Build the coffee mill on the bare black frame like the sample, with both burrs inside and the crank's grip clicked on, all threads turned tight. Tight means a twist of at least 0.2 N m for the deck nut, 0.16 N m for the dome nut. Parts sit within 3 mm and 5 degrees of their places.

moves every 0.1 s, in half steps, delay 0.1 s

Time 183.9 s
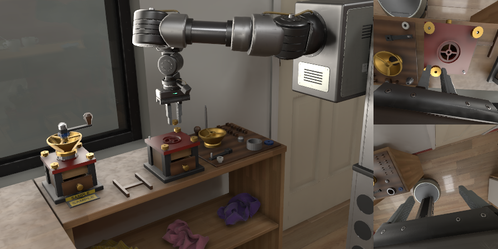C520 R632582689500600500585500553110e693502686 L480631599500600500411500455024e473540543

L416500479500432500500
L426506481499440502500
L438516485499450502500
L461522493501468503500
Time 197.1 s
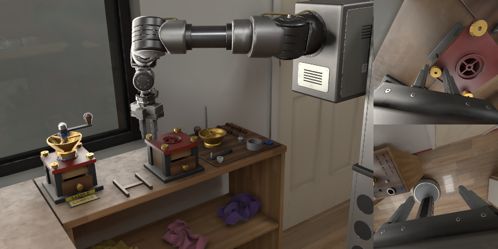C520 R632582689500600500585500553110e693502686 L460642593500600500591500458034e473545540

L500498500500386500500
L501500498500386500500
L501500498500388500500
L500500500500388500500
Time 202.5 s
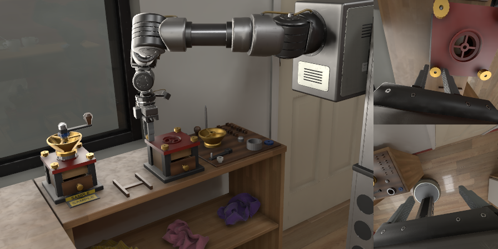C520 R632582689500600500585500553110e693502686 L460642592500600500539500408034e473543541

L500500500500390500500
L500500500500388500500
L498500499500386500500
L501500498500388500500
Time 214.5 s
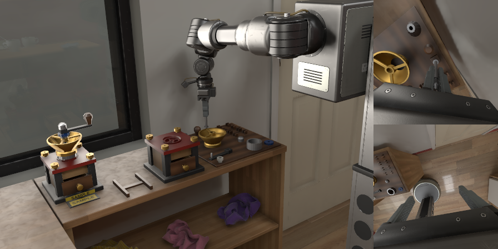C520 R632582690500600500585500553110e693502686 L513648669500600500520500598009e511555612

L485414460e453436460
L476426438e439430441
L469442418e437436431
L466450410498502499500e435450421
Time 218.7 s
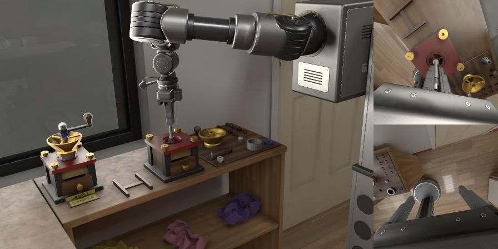C520 R632582689500600500585500553110e693502686 L480627588500600500523500597009e474534532

L500512500
L500510500
L498506499
hold
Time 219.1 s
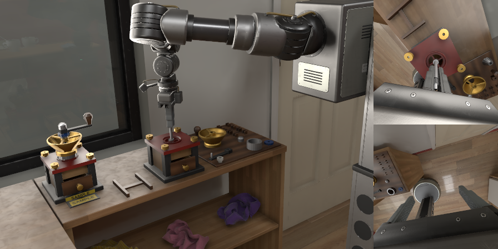C520 R632582689500600500585500553110e693502686 L480630588500600500523500597009e474535533

hold
L500500500500500500521
hold
hold
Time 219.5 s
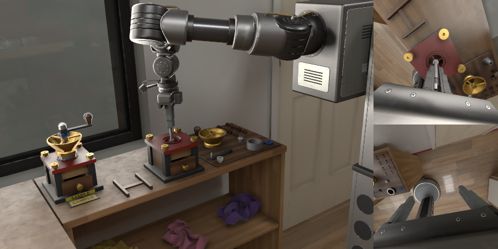C520 R632582689500600500585500553110e693502686 L480630588500600500523500597009e474535533

hold
hold
hold
hold
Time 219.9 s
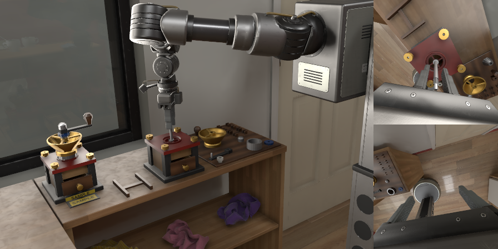C520 R632582689500600500585500553110e693502686 L480630588500600500523500597030e474535533

hold
L500492500
L500476500
L500450500
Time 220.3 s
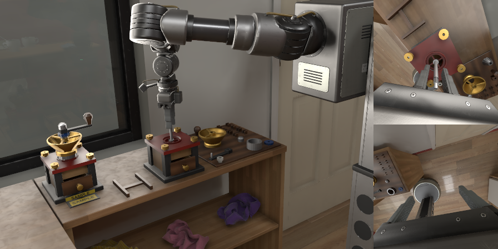C520 R632582689500600500585500553110e693502686 L480629588500600500523500597030e474535533

L500420500
L502408510501506503526
L504416527501520507500e510450519
L505448550503538511500e511448540
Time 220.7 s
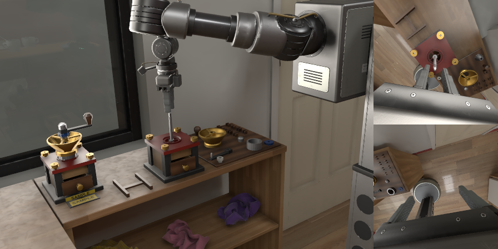C520 R632582689500600500585500553110e693502686 L480613589499600501526499597032e475529530

L506492571506554514500
L507530585509562518500
L506556587511564517500
L507570585513562514500
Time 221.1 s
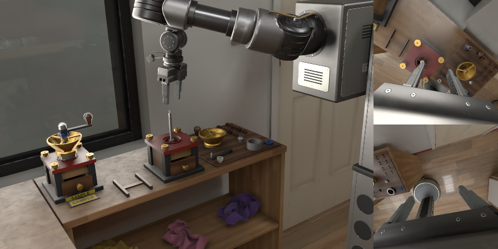C520 R633582690500600500585500553110e693502686 L481612605489599508562501579056e476523541

L508574583516562513500
L510574584519562512500
L512574585520562508500
L514574584520562506500
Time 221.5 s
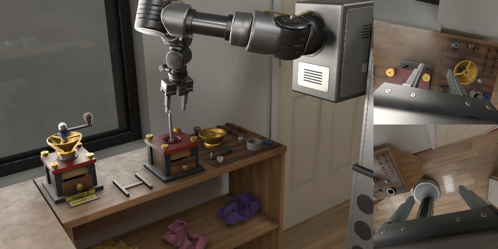C520 R632582689500600500585500553110e693502686 L483628623488596524590501543056e476532553

L514574584520562504500
L514574584521562502500
Re500500500 L514572582522560500500e505576530
L513570575521556500500e510572532
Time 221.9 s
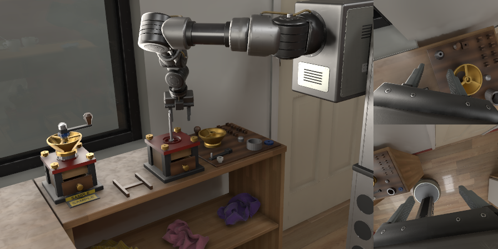C520 R632582689500600500585500553110e693502686 L487644641501592540600500499056e476544560

L513566561517548498500e514562537
L509554543513534498500
L504540522507518499500
L501522507504506500500
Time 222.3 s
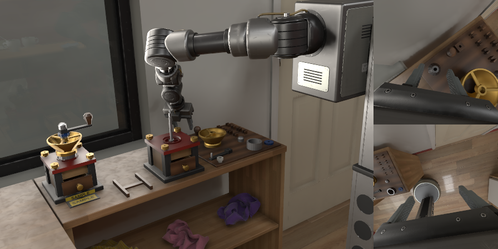C520 R632582690500600500585500553110e693502686 L489657652516587546595500468056e479557568

L500508500
hold
hold
hold
hold
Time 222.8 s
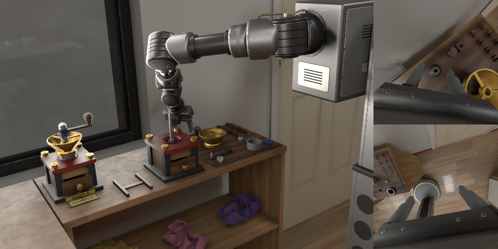C520 R632582689500600500585500553110e693502686 L489658653516587547594500467056e479560569

hold
hold
hold
L502512501
L504526500
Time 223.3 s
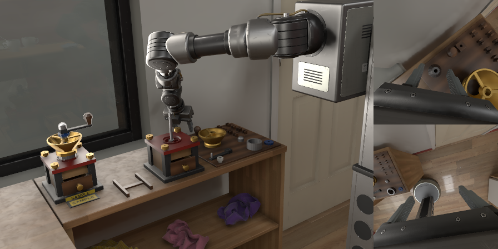C520 R632582689500600500585500553110e693502686 L489659653516587547595500467056e479560569

L504538500
L502540501
L500532500
L500520500
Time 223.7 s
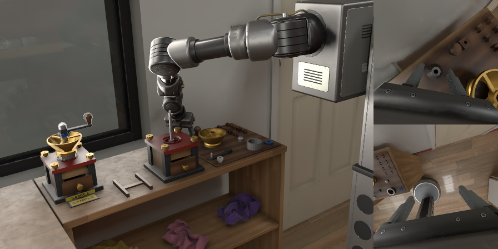C520 R632582689500600500585500553110e693502686 L490666653516587547595500467056e481565571

L500508500
hold
L500502500500500500460
L500502500500500500460
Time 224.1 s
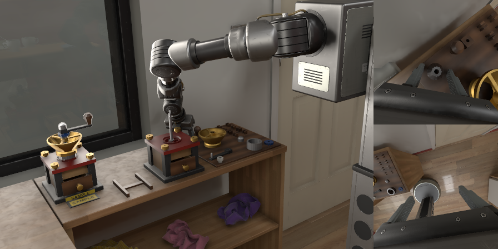C520 R632582689500600500585500553110e693502686 L490668653516587547594500467056e481567572

L500502500500500500460
L501502498500500500460
hold
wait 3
L501484498500498500500
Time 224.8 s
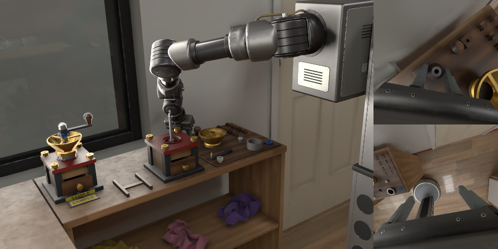C520 R632582689500600500585500553110e693502686 L490668653516587547594500467038e481567571

L499464493500494500500
L498434478500478500500
L496418455500458500500
L496416439500444500500
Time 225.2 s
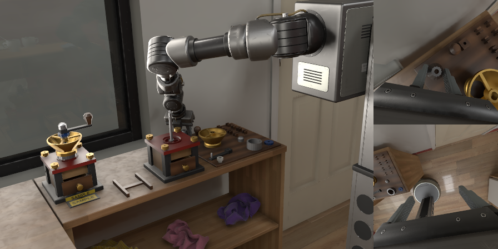C520 R632582690500600500585500553110e693502686 L490661651513587548597500474038e479562567

L495422427500434500500e480454431
L494430425500430500500e486458445
L493430424498430499500e491456461
L495430423498430499500e496456482
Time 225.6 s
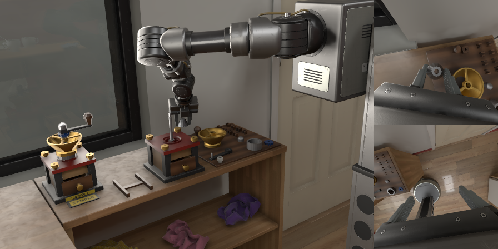C520 R632582689500600500585500553110e693502686 L489644636489586549598500520038e474552552

L496428421498428499500e504442505
L495432418498428499500e507438529
L494430420497430501500e513428543
L497430419497430501500e526404561
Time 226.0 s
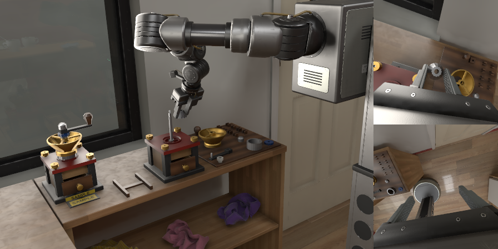C520 R632582689500600500585500553110e693502686 L488629619468587538575499566038e474541551

L496432417497428501500e542380567
L496432414497426501500e552368557
L497436415497428501500e548392537
L498450422497434501500e545414526
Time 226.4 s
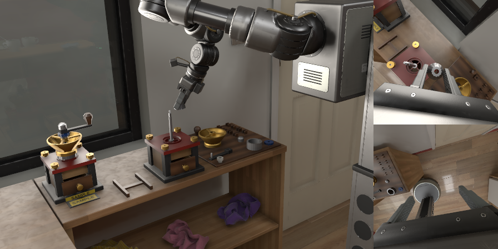C520 R632582690500600500585500553110e693502686 L487615602454587518534499594038e481519561

L499472434497446501500e534444520
L497498458497466501500e518478518
L499516484498484499500
L499516497
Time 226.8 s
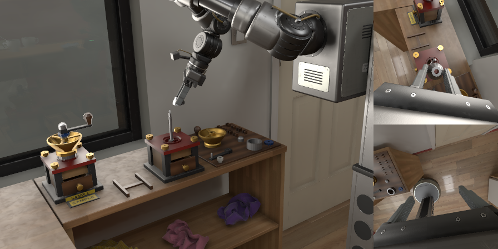C520 R632582689500600500585500553110e693502686 L487608589450587499496499600038e487507564

hold
hold
hold
hold
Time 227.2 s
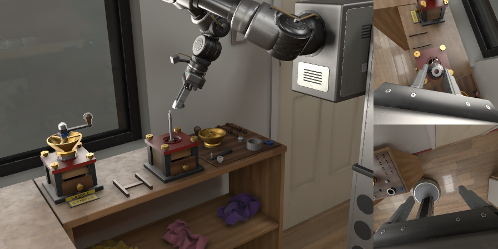C520 R632582690500600500585500553110e693502686 L487611588450587497494500600038e487508566

hold
hold
hold
hold
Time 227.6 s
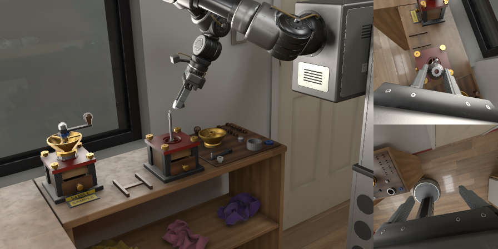C520 R632582689500600500585500553110e693502686 L487611588450587497494500600038e487508566

hold
L483500498499500502500
L468502497
L464504495
L468504497
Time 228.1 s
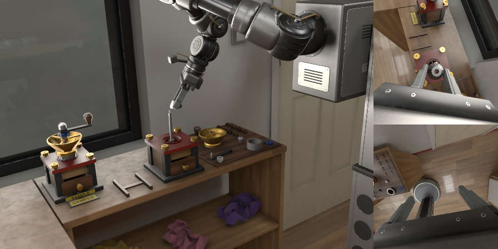C520 R633582690500600500585500553110e693502686 L484611588450586497494500600038e485509563

L480504499
L491506500
L500510500
L502516501
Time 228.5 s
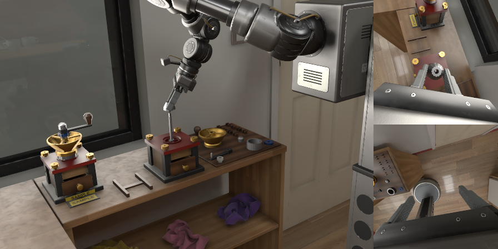C520 R632582689500600500585500553110e693502686 L479612587450586497494500600038e483512559

L500522500
L499526497
L501524498
L500518500
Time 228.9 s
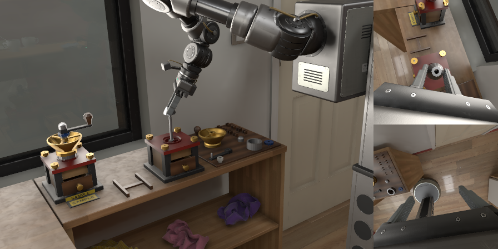C520 R632582689500600500585500553110e693502686 L479617588450586497494500600038e482515561

L502512501
L502508501
L500504500
hold
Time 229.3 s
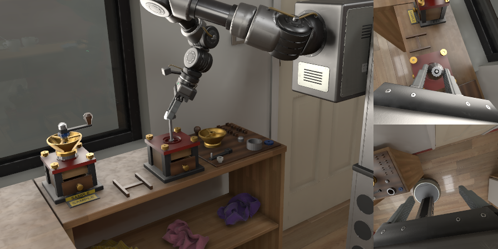C520 R632582689500600500585500553110e693502686 L479620588450586497494500600038e481518562

hold
hold
L503516499
L502534501
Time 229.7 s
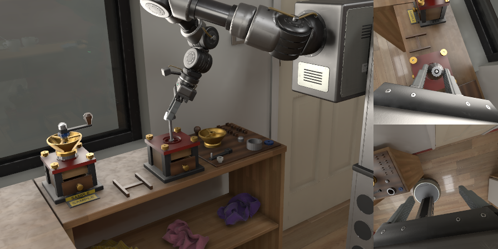C520 R632582689500600500585500553110e693502686 L479620588450586497494500600038e481518562

L500554500e496538525
L500566500
L501566498e490562515
L501556498e487564502
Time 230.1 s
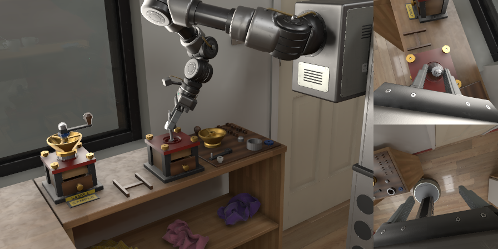C520 R632582689500600500585500553110e693502686 L479631588450586497494500600038e480526567

L499538497e489546494
L501522498e496524500
L501510498e499510502
Le501502503
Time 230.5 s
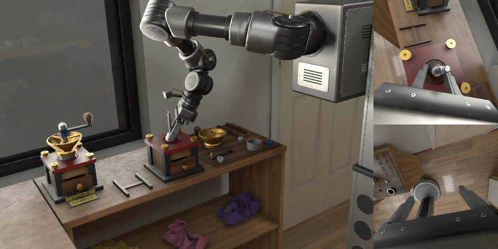C520 R632582689500600500585500553110e693502686 L479640587450587497494500600038e479536567

hold
hold
L498500499
hold
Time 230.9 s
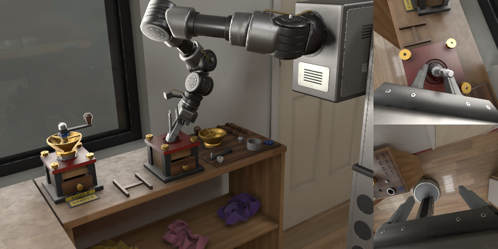C520 R632582689500600500585500553110e693502686 L479640588450586497494500600038e479536567

hold
hold
L500500500
hold
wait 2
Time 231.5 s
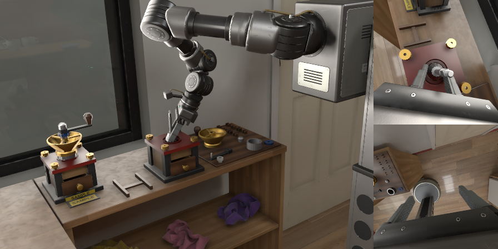C520 R632582689500600500585500553110e693502686 L479640588450586497494500600038e479536568

L500500500500500500510
L500500500500500500509
hold
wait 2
L499490497
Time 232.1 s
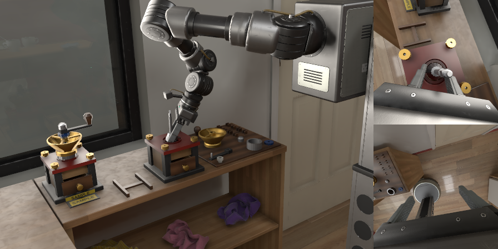C520 R632582690500600500585500553110e693502686 L479640588450586497494500600044e479536568

L499474497
L501446498
L502418501500500500529
L512406504500502500500
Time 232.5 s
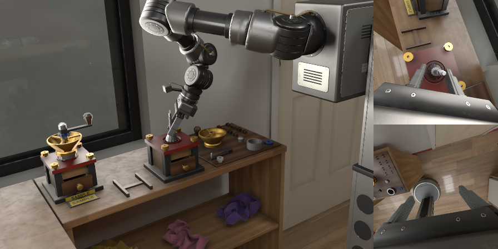C520 R632582689500600500585500553110e693502686 L479632587450586497494500600047e479532566

L527408512500504500500e522422498
L552438525499508497500e531438535
L578486537499510497500e549460591
L592522544497512496500e564486628
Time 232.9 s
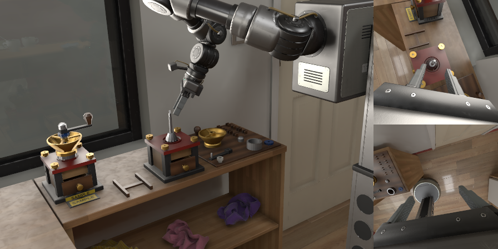C520 R632582689500600500585500553110e693502686 L487617591451587499498500600048e483517565

L594540545498512495500e564514627
L593548542500514496500e564534619
L590550539500514496500e567546610
L590550539500514496500e571550601
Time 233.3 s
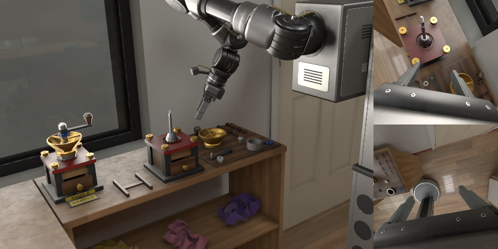C520 R632582690500600500585500553110e693502686 L506625600453588503508500600076e497519592

L590550540500512496500e573552588
L591550541498512495500e574550578
L590550540498512495500e577550568
L590550540500514496500e583548562
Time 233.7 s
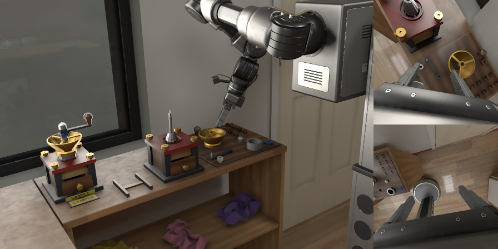C520 R632582690500600500585500553110e693502686 L526636609456590507517501599076e513530612

L590550540500514496500e585544554
L590548540500514496500e580542545
L590550540500512496500e573544536
L581550536500512496500
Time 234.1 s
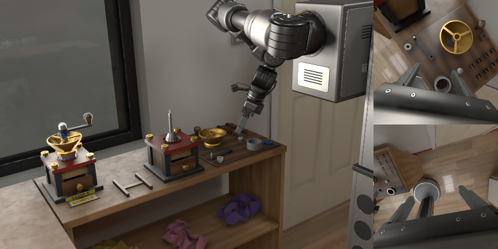C520 R632582689500600500585500553110e693502686 L545647617460591510527501596076e531540624

L567548528500510496500
L543542518499506497500
L520534508
L505520503
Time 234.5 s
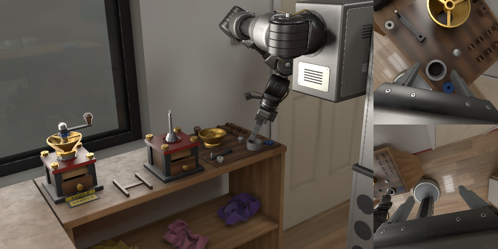C520 R633582690500600500585500553110e693502686 L557657623462592512532501595076e542550628

hold
hold
L500500500
L500500500
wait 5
L499510502500502500500
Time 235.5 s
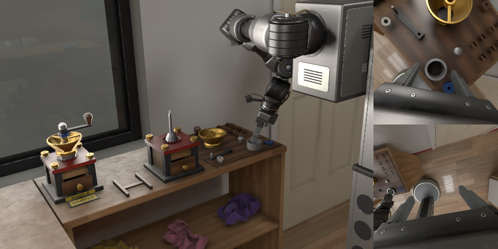C520 R632582689500600500585500553110e693502686 L558658623463592512532501595076e543552628

L499520502
L499526502
L500528500
L500524500
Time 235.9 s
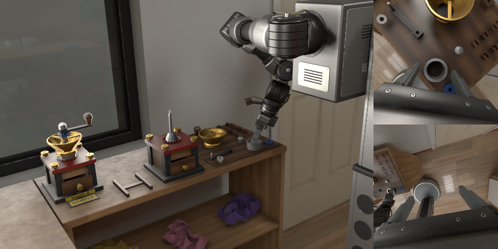C520 R632582689500600500585500553110e693502686 L558662623463592512533501594076e543555628

L501516498501500498500
L500508500
hold
hold
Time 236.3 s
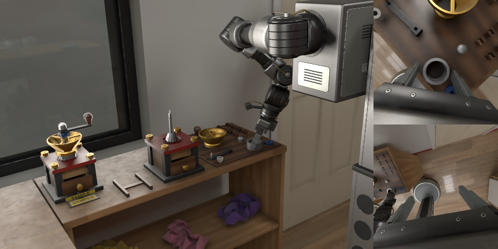C520 R632582689500600500585500553110e693502686 L557666624463592513533500594076e542559627

L501500498500500500460
L501500498500500500460
L500500500500500500460
L500500500500500500460
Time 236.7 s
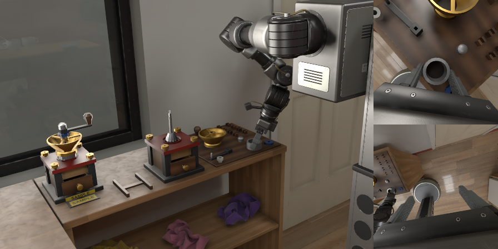C520 R632582689500600500585500553110e693502686 L558666623463592513533500594059e542559627

L500500500500500500490
L500500500500500500490
L500500500500500500490
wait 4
L498484499
L495466497
L478444491e483444498
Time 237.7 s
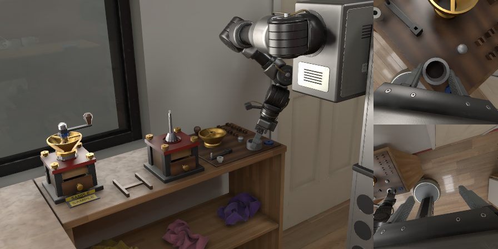C520 R632582689500600500585500553110e693502686 L557665623463592513533500594059e542558628

L458430480500502500500
L440430473500504500500
L427436466
L422438463500504500500
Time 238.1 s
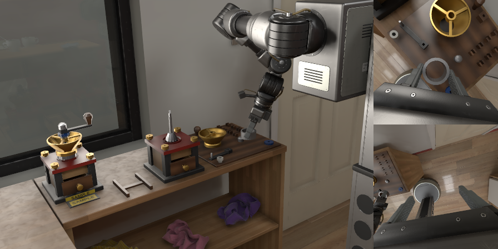C520 R633582690500600500585500553110e693501686 L550652620464592513534500594059e534545625

L422440463
L421440465501504503500
L424440464499504502500e424436433
L424438464499504502500e418434419
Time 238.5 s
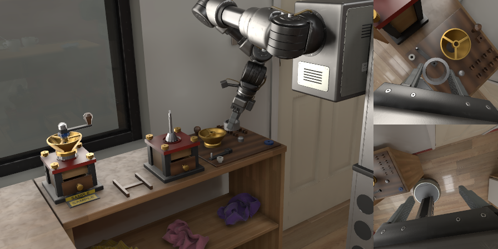C520 R632582690500600500585500553110e693501686 L533639612464592515537500593059e517533615

L423440466500504500500e414438401
L421440465e432418397
L419440464500502500500e461396394
L421438465500504500500e456412373
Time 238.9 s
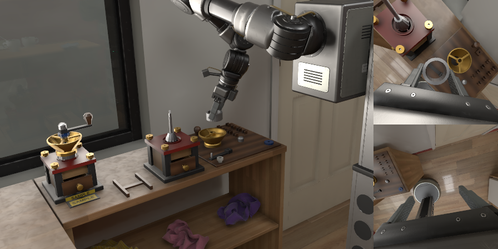C520 R632582689500600500585500553110e693502686 L516626605464592515539500592059e500517595

L426438465500504500500e439450350
L424438464500504500500e430490332
L420440463502504501500e433522322
L418446462501504503500e443546330
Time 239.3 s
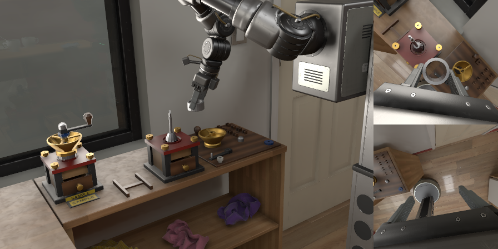C520 R633582690500600500585500553110e693502686 L500613598465592516542500591059e488505564

L420452463499504502500
L431476468
L447502477499502502500
L468518488
